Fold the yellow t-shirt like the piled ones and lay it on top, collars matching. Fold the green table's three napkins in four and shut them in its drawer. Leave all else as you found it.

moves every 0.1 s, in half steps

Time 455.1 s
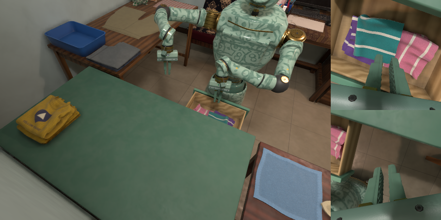C550 R506660459505597474400505497010e497610544 L580683428501596472407511535013e647641422

L546460497506480515500
L556462494506474515500e561478469
L568464490505472513500e570478470
L577466490507472512500
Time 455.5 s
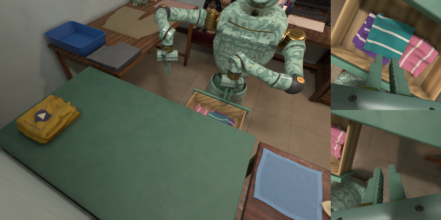C550 R506660458505597474400505497010e497610544 L593675427495597475402500518013e660636416

L583470489507472512500
L585474488508472514500
L583480489506470515500
L579486491505470513500
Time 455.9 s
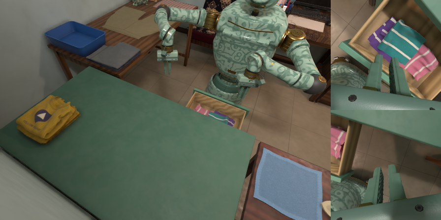C550 R506660458505597474400505497010e497610544 L610670424489597478401488497013e680632412

L570494491506470511500e583500505
L564500492507470508500e573502508
L561502494506470506500e565498510
L556500494503472505500
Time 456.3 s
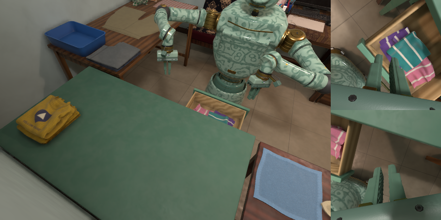C550 R506660458505597474400505497010e497610544 L623670423488597479405483476013e696632413

L551502497503474505500
L546504497503474505500
L540506498503476505500
L537506496502478504500
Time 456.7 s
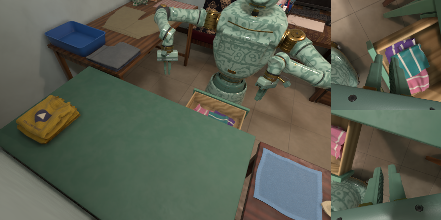C550 R506659458505597474400505497010e497610544 L632671422488597479411479458013e707631416

L531508499504482503500
L527508499504484503500
L516504500
hold
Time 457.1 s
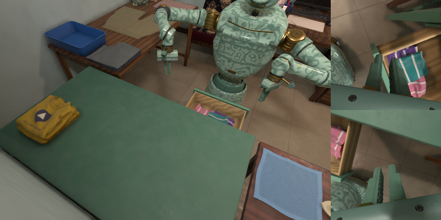C550 R506660459505597474400505497010e497610544 L637672422488597479416479450013e714631419

hold
hold
L491506512500494500503
L480514522501488502496
L473520531504486503500
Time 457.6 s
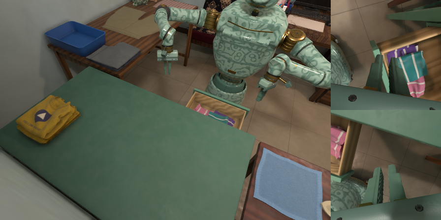C550 R506660459505597474400504497010e497610544 L634674424489597479419479445008e711631418

L471524534504484503496
L468528538504480503500
L466532542505478504500
L462536544505478504500
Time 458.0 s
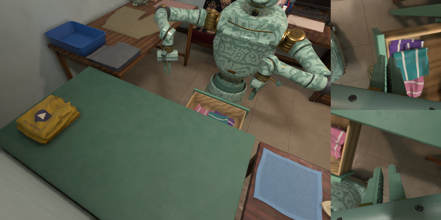C550 R506660458505597475400504497010e497610544 L627680432490598481428479433005e701634415

L462538544503480505495
L463540545499480507500
L464544547498480508500e443542504
L463546545496482509500
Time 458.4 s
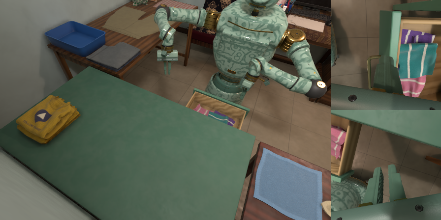C550 R506659459505597475400504497010e497610544 L619690442488597478440476424000e688641414

L465546540494484510500
L465546533491486509500
L466544525491486509500
L468544520490488510500
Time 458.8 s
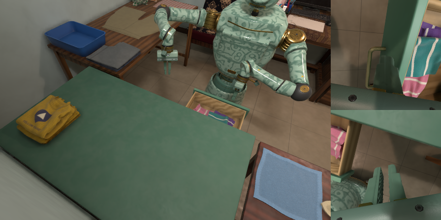C550 R506660459505597475400504497010e497610544 L612700448485595471450468419000e677650417

L472542515488492511500
L476536511488494511500
L481530506490496510500
L486518499492498507500
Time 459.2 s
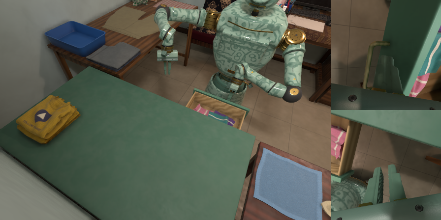C550 R506660459505597474400504497010e497610544 L607707450479591463456458421000e672658422

L490508490491498505500
L492502486491500505500
L493500483491500505500
L491500480489500506500
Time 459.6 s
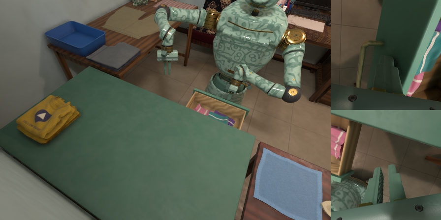C550 R506659459505597474400504497010e497610544 L605708446477587457458451423000e672659422

L488500479489500506500
L485500472488500507500
L482500467488500507500
L481500465486500508500
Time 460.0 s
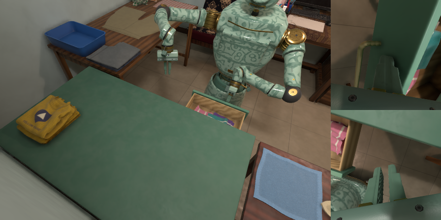C550 R507659459505597474400504497010e497610544 L602708442473583451461444427000e673659422

L481498465486500508500
L480498463486500508500
L478498460486500508500
L477498458484500509500
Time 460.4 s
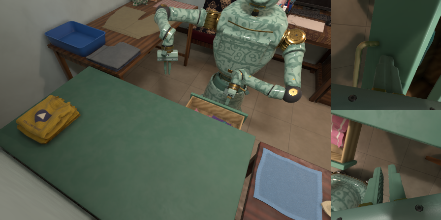C550 R507659459505597474400504497010e497610544 L599708435469576443464435433000e673659422

L477498458484500509500
L477496458484500509500
L477496458484500509500
L476496456486500508500
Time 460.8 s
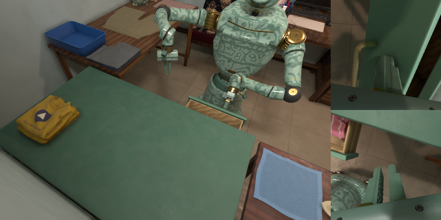C550 R507659459505597474400504497010e497610544 L594708427465568436468427440000e672658422

L477496458488500507500
L477494458491500505500
L477494458
L477494458e489476488
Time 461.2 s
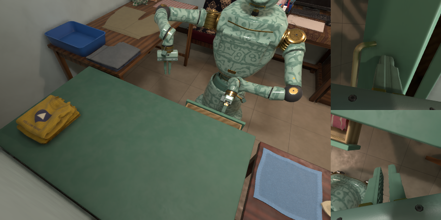C550 R506659459505597474400504497010e497610544 L590708419463565433469424443000e671656421

L478494460
L478494460
L479494461
L480494463
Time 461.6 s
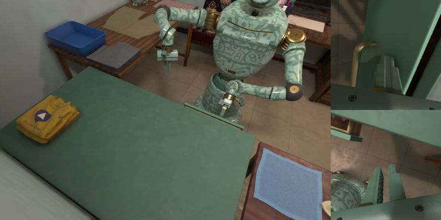C550 R507659459505597474400504497010e497610544 L586708412464565433469424443000e669652419

L481494465
L481494465
L482494467
L484494470
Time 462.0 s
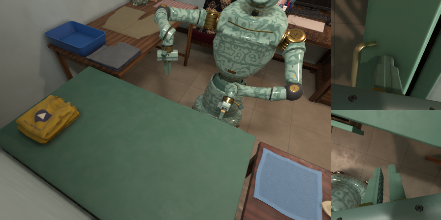C550 R506659459505597474400504497010e497610544 L583708406464565433469424443000e668650419

L485494472e489486497
R500500500 L486494474
L487494477
L488494479
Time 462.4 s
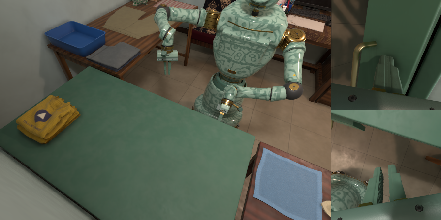C550 R506660459505597474400504497010e497610544 L581708402464565433469424443000e666649418

L489494481
L489494481
L491494484
L493494488
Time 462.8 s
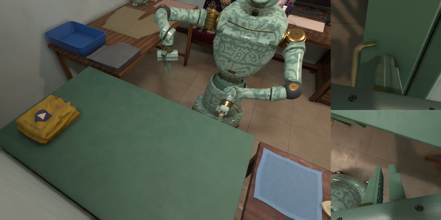C550 R506660459505597474400504497010e497610544 L579708399464565433469424443000e665648418

hold
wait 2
L496494493
L494494489
L493494488
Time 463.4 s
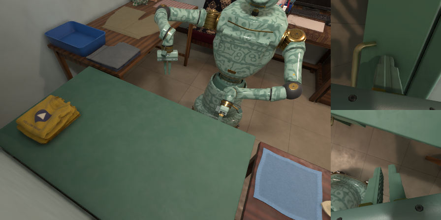C550 R506659459505597474400504497010e497610544 L579708399464565433469424443000e665648418

L493494488
hold
hold
R502500504500502500504 L500488500
R504500507503504501510 L508478514496500502510
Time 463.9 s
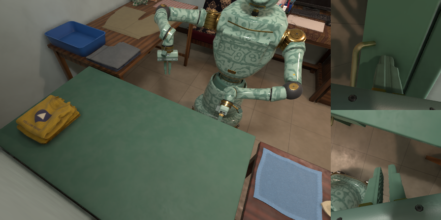C550 R507660459505597475400504498020e497610544 L579707399463565433469424443000e665648418

R506498511503504501500 L516472530498500501507
R509498511500504500508 L521472539500500500507e513492495
R509498513500506500500 L521470539502502499500
R509498513503506501508 L523466538504502495516
